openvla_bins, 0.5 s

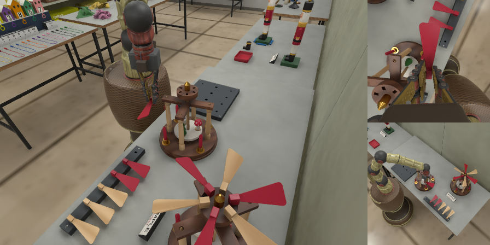R -120 -97 795, 3 72 69, -99 -8 12, 15. Base. Camera 726, -3 -75 -66

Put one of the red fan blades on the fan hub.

174 89 122 129 206 199 0 128 128 128
